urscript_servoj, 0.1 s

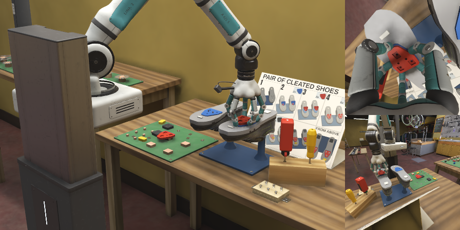R joints 29 33 107 0 40 -28, 510 -252 197, 0 0 -100, 100 -2 0, 73, tips 0 -46 147, 33 -12 145, 25 35 146, -26 35 147, -32 -11 144. Torso joints 763. Base. Camera -800 -1197 809, 66 66 -35, 70 -71 -2
servoj([0.5110, 0.5827, 1.8675, -0.0032, 0.6910, -0.4872])
rq_move(138)
set_thumb([0.000, -0.046, 0.147])
set_index([0.033, -0.012, 0.145])
set_middle([0.025, 0.035, 0.146])
set_ring([-0.026, 0.035, 0.147])
set_little([-0.032, -0.011, 0.144])
set_torso([0.763])
set_base([0.000, 0.000, 0.0000])

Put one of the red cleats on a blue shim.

servoj([0.5112, 0.5853, 1.8670, -0.0033, 0.6898, -0.4873])
rq_move(134)
set_thumb([0.000, -0.047, 0.147])
set_index([0.034, -0.012, 0.145])
set_middle([0.027, 0.036, 0.146])
set_ring([-0.027, 0.036, 0.147])
set_little([-0.033, -0.012, 0.144])
